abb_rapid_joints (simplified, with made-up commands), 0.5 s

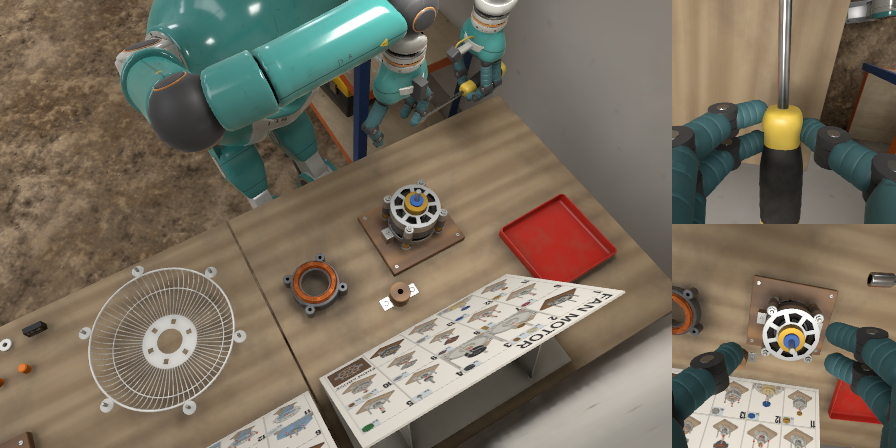R joints 145 46 -81 91 122 -96 -12, 439 1 284, 0 0 -100, 0 100 0, 55, tips 0 -36 145, 12 36 146, -12 36 146. L joints 145 87 -101 120 -64 85 -128, 421 232 197, 1 -3 -100, -99 12 -1, 18, tips 0 17 144, 12 -18 146, -12 -18 146. Torso joints 387. Base. Camera 777 -405 930, -37 29 -88, 66 75 -3
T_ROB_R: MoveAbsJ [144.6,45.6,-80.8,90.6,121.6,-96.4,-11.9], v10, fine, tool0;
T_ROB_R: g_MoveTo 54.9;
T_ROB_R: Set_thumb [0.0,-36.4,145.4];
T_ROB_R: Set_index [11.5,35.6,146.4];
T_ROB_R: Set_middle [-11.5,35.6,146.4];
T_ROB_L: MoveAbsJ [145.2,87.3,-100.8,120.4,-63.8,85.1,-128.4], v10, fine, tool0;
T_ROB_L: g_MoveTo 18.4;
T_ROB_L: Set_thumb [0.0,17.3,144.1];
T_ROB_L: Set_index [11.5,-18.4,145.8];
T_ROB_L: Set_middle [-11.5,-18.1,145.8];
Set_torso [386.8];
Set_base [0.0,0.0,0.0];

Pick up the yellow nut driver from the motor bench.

T_ROB_R: MoveAbsJ [145.2,47.0,-81.3,90.0,124.0,-94.6,-2.7], v20, fine, tool0;
T_ROB_R: g_MoveTo 55.5;
T_ROB_R: Set_thumb [0.0,-36.7,145.5];
T_ROB_R: Set_index [11.5,36.0,146.4];
T_ROB_R: Set_middle [-11.5,36.0,146.4];
T_ROB_L: MoveAbsJ [150.7,90.7,-101.9,121.2,-58.3,78.3,-77.6], v100, fine, tool0;
T_ROB_L: g_MoveTo 4.0;
T_ROB_L: Set_thumb [0.0,-13.0,127.2];
T_ROB_L: Set_index [11.5,6.6,134.7];
T_ROB_L: Set_middle [-11.5,6.9,134.8];
Set_base [-0.2,0.0,0.0];
